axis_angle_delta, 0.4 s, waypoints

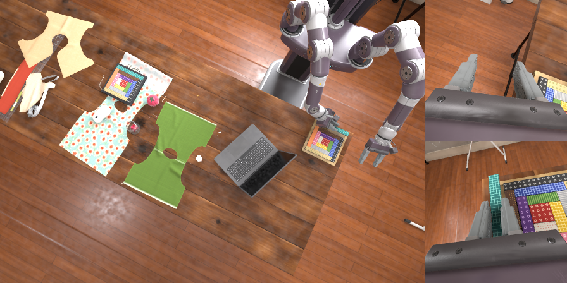R 405 260 918, -2 83 -56, 100 2 0, 20. L 515 470 955, 76 17 -63, 22 -97 0, 62. Base. Camera 942 -194 2226, -13 -7 -99, -45 89 -1

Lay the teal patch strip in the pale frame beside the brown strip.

right position: 0.1 -0.1 -0.8; gripper: 0.0
left position: 0.1 -0.1 0.1; rotation: 0.98 0.01 -0.22 0.1
base: 0.0 0.0 0.0
